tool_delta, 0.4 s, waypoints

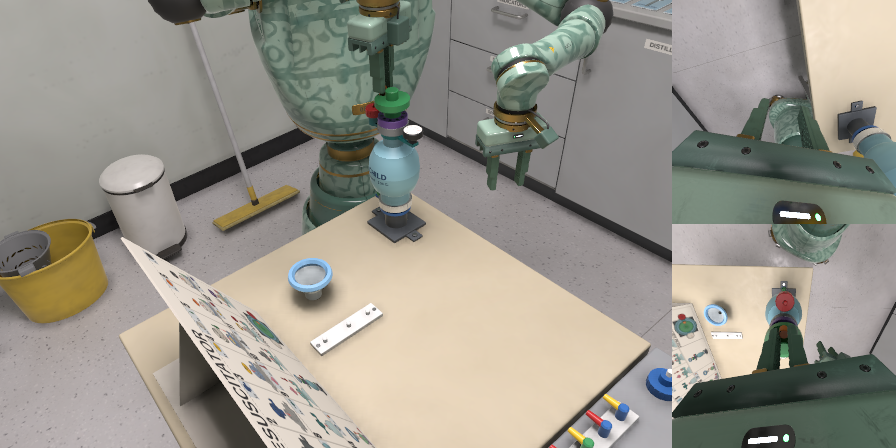R 39 414 873, 0 100 1, 63 -1 78, 12. L 254 608 835, -1 100 0, -99 -1 -16, 41. Base. Camera 712, -6 63 77, 100 10 0

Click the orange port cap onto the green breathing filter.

R500500506500500500490 L500500500501500501500 B500500500
